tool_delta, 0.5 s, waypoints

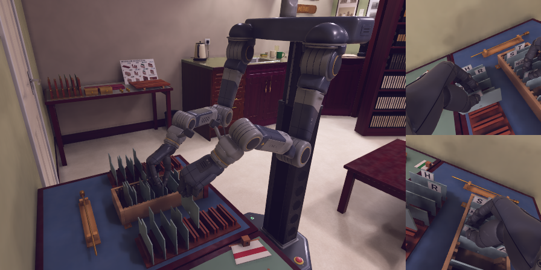R -140 504 749, 9 94 -33, -89 -7 -45, 1, tips 16 38 124, 24 54 126, 7 54 125, -10 43 56, -22 42 51. L -36 442 623, -21 94 27, 86 6 50, 0, tips 14 -40 124, 24 -53 125, 6 -53 125, -10 -43 56, -22 -41 51. Base. Camera 600, 0 39 92, 100 -1 0

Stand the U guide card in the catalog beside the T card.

R506501485501501499513t500495500i499508499m500507500r500498506l500499504 L542504463499497500500t501485494i498508497m500508496r500500500l500500500 B500500500
